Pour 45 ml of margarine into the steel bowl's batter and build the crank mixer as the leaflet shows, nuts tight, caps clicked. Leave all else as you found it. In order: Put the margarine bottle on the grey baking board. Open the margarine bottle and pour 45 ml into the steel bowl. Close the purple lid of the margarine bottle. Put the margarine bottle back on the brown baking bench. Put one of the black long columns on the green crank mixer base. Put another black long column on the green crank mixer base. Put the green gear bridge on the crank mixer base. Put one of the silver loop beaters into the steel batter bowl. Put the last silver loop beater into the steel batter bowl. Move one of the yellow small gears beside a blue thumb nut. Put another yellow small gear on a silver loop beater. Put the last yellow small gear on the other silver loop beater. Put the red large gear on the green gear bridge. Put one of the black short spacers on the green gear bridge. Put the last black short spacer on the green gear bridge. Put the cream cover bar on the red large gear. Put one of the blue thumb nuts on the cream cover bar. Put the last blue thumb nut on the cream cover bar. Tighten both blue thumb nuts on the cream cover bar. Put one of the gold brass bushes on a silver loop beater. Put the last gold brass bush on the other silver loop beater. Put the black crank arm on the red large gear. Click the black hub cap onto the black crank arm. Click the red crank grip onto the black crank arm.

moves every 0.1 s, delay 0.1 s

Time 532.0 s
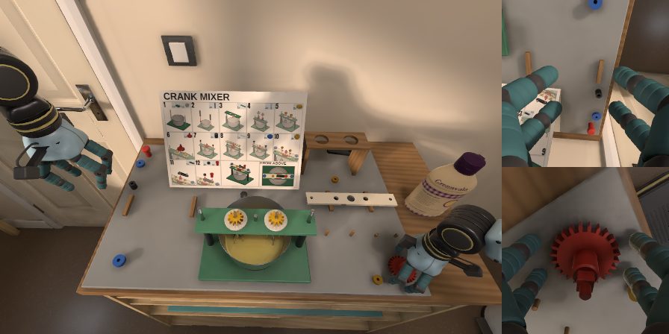C551 R596656297500600500449500414076t518454631i519546631m481546631r481454631e627558242 L418595322500600500400500492046t519531631i519469631m481469631r481531631e376552259 E500550

hold
hold
hold
hold
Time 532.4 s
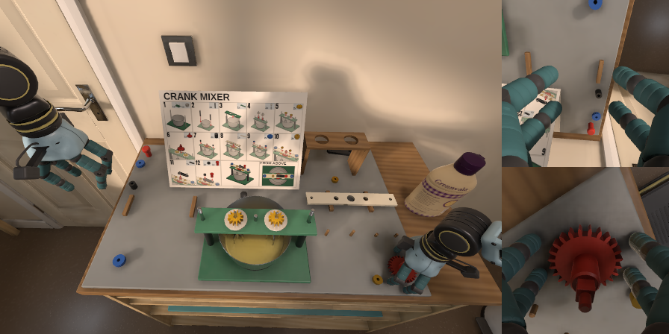C551 R596657297500600500449500414076t518454631i519546631m481546631r481454631e627558242 L418595322500600500400500492046t519531631i519469631m481469631r481531631e376552259 E500550

hold
R501499499
hold
hold
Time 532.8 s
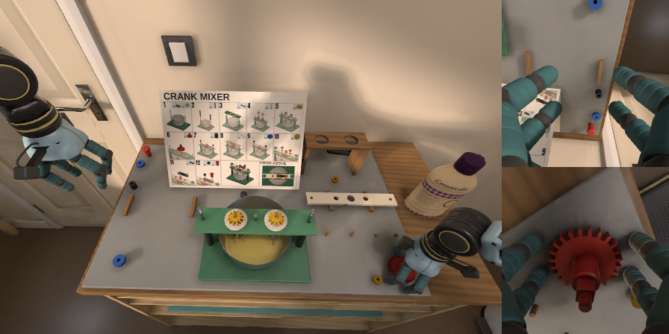C551 R596657297500600500449500414076t518454631i519546631m481546631r481454631e627558242 L418595322500600500400500492046t519531631i519469631m481469631r481531631e376552259 E500550

hold
hold
hold
hold
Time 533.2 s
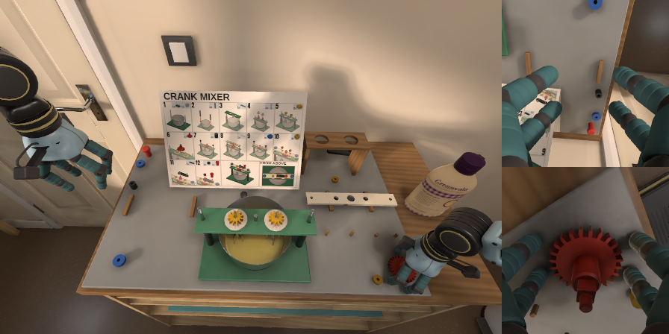C551 R596657297500600500449500414076t518454631i519546631m481546631r481454631e627557242 L418595322500600500400500492046t519531631i519469631m481469631r481531631e376552259 E500550

hold
hold
hold
hold
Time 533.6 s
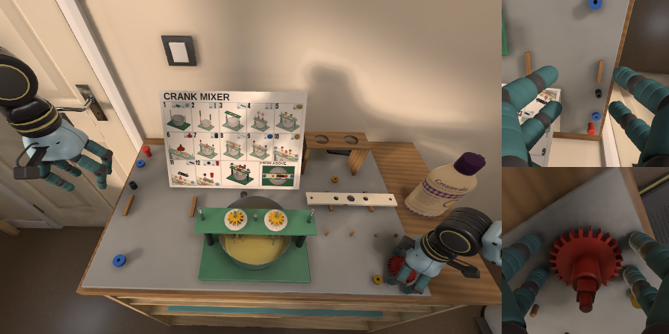C551 R596657297500600500449500414076t518454631i519546631m481546631r481454631e627557242 L418595322500600500400500492046t519531631i519469631m481469631r481531631e376552259 E500550

hold
hold
hold
hold
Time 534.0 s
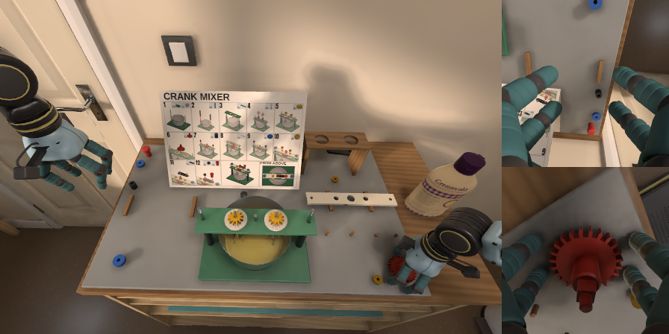C551 R596657297500600500449500414076t518454631i519546631m481546631r481454631e627557242 L418595322500600500400500492046t519531631i519469631m481469631r481531631e376552259 E500550

hold
hold
hold
hold
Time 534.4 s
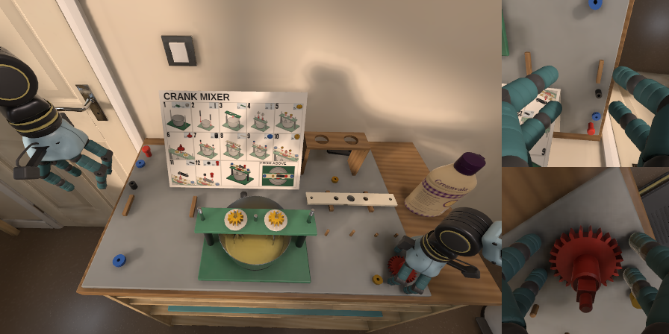C551 R596657297500600500449500414076t518454631i519546631m481546631r481454631e627557242 L418595322500600500400500492046t519531631i519469631m481469631r481531631e376552259 E500550

hold
hold
hold
hold
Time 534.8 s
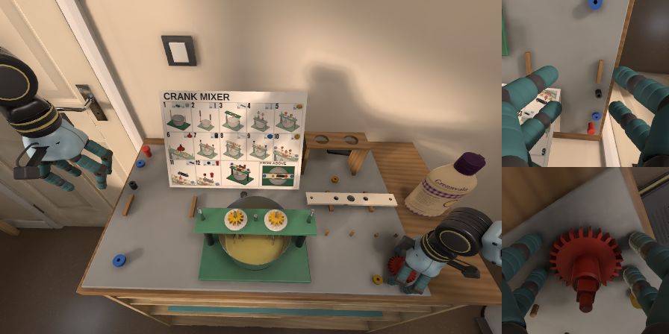C551 R596657297500600500449500414076t518454631i519546631m481546631r481454631e627557242 L418595322500600500400500492046t519531631i519469631m481469631r481531631e376552259 E500550

hold
hold
hold
Rt500501500i500499500m500499500r500501500
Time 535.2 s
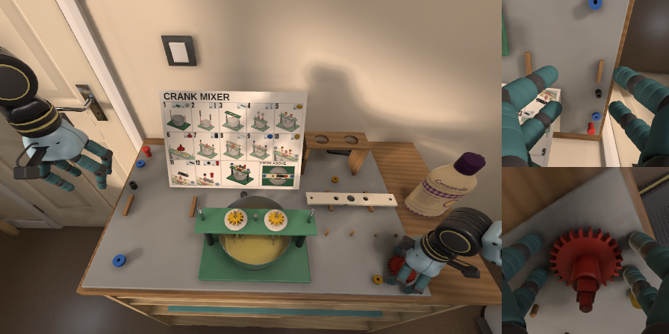C551 R596657297500600500449500414076t518454631i519546631m481546631r481454631e627557242 L418595322500600500400500492046t519531631i519469631m481469631r481531631e376552259 E500550

Rt500512500i500488500m500489500r500512500
hold
Rt500512500i500488500m500489500r500512500
Rt500503500m500493500
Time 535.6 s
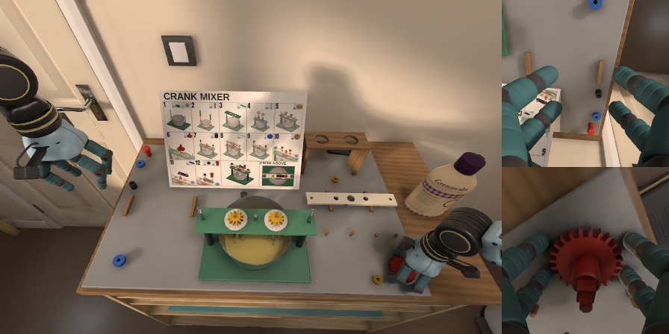C551 R596657297500600500449500414054t518466631i519535631m481536631r481465631e627557242 L418595322500600500400500492046t519531631i519469631m481469631r481531631e376552259 E500550

Rt500505499i500492499m500492499r500508499
Rt500511498i500483497m500483497r500517497
Rt500518496i500474493m500474493r500526493
Rt500517496
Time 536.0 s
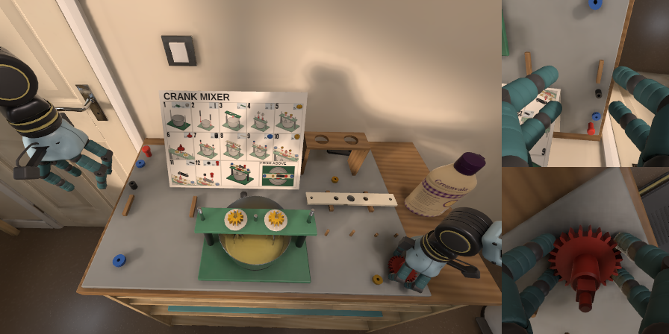C551 R596657297500600500449500414047t519469631i519532631m481532631r481469631e627558242 L418595322500600500400500492046t519531631i519469631m481469631r481531631e376552259 E500550

R498491499i500475493
R495477500
R488462501500499500500
R479453502500497500500
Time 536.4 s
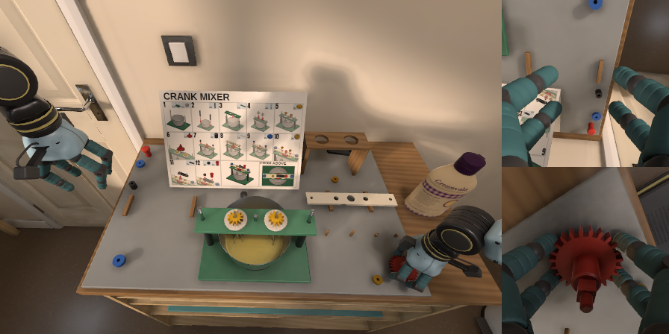C551 R594650297500600501449501414046t519469631i519532631m481532631r481469631e627556240 L418595322500600500400500492046t519531631i519469631m481469631r481531631e376552258 E500550

R472448503500496500500
R469446504500495500500
R468445504499495500500
R468446504499495500500
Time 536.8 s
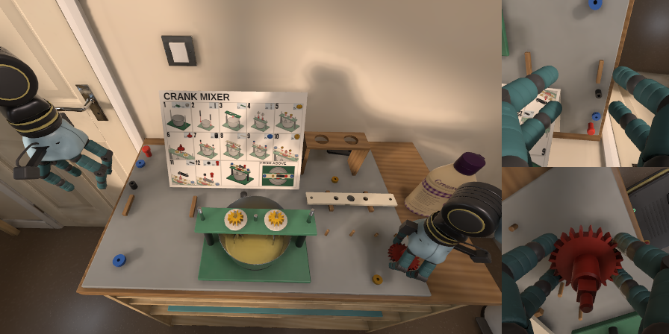C551 R584631299500600501454501411046t519469631i519532631m481532631r481469631e627554239 L418595322500600500400500492046t519531631i519469631m481469631r481531631e376552259 E500550

R468446504499495500500
R468446504500495500500
R466447504500495501500
R463449504500494501500
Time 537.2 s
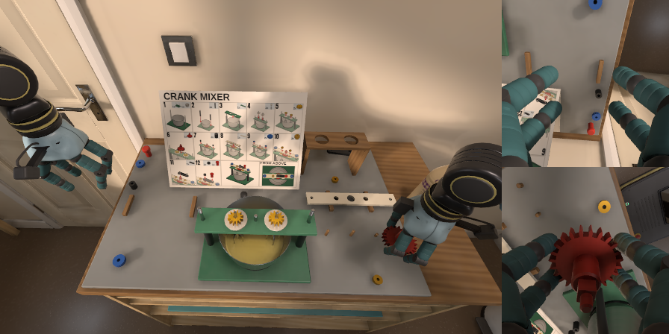C551 R574614300501600501459501409046t519469631i519532631m481532631r481469631e627553246 L418595322500600500400500492046t519531631i519469631m481469631r481531631e376552259 E500550

R457458505499492500500
R449469507499490500500
R442482508499488500500e475487561 Le500501501
R439492509500486501500e468485560
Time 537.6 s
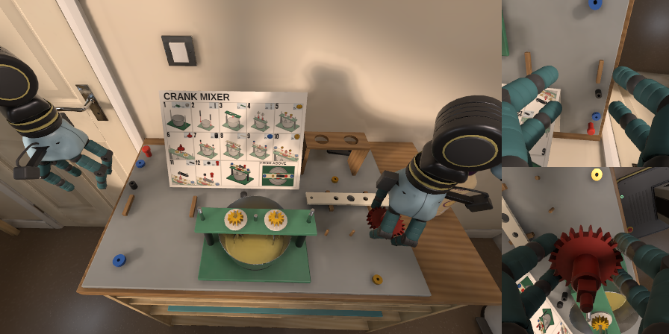C551 R555600303501600500470500405046t519469631i519532631m481532631r481469631e621552265 L418595322500600500400500492046t519531631i519469631m481469631r481531631e376552259 E500550

R438497509500485501500
R438499508500485501500
R437501507500486501500
R438504507500487501500
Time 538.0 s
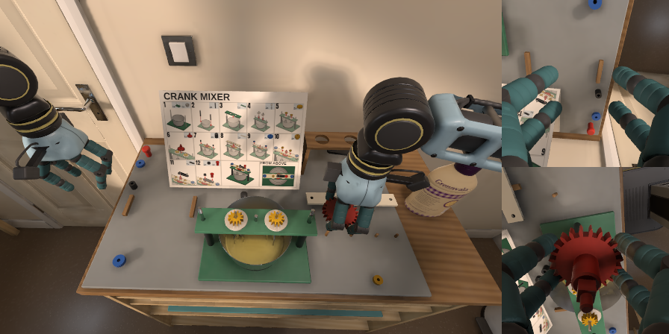C551 R536599306501600500486500401046t519469631i519532631m481532631r481469631e606549285 L418595322500600500400500492046t519531631i519469631m481469631r481531631e376552258 E500550

R438508508500488501500
R439511508500489501500e445501533 Le500495501
R440514508501490501500
R441515507501491501500
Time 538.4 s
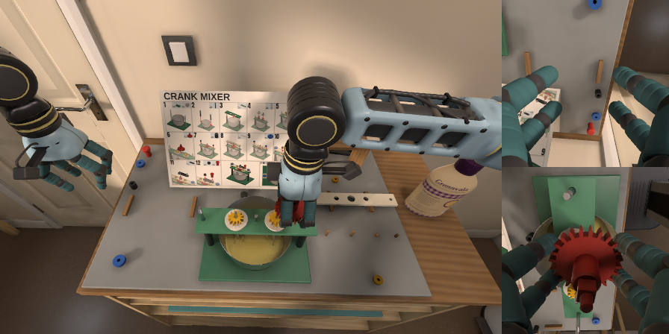C551 R514602309501600499501499400046t519469631i519532631m481532631r481469631e586549298 L418595322500600500400500492046t519531631i519469631m481469631r481531631e376551258 E500550

R448514506501492501500
R458512505501494502500
R473508503501496502500 L501499499
R487504501
